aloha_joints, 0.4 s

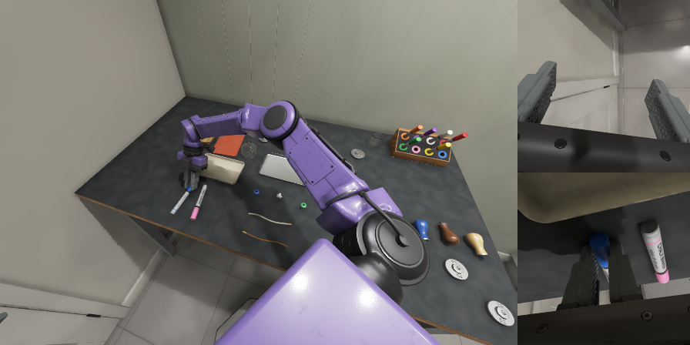R joints 100 20 48 56 130 84 50, 592 -127 840, -24 44 -86, -88 -47 0, 16. L joints 152 96 40 128 63 82 -65, 474 326 995, 50 -23 -83, -85 -28 -43, 94. Torso joints 702. Base. Head -40 50. Camera 109 -49 1414, 49 -41 -77, -64 -77 0
[2.653, 1.676, 0.692, 2.233, 1.104, 1.436, -1.134, 1.00, 1.743, 0.355, 0.836, 0.972, 2.271, 1.458, 0.872, 0.17, 0.702, 0.000, 0.000, 0.000, -0.699, 0.873]

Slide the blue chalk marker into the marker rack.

[2.653, 1.677, 0.692, 2.234, 1.103, 1.437, -1.135, 1.00, 1.794, 0.369, 0.837, 1.004, 2.263, 1.486, 0.886, 0.00, 0.702, 0.000, 0.000, 0.001, -0.698, 0.873]
